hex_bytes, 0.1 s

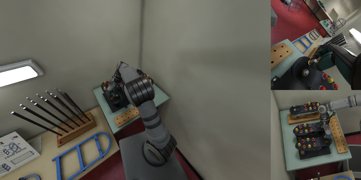R -159 519 413, 0 100 0, -82 0 -57, 5, tips 13 27 104, 13 52 105, 6 37 54. Base. Camera 1490, 0 75 66, 100 0 0

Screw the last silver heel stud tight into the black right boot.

7EC81C82E7F78107EAFFF800800800800800800800800800800800800
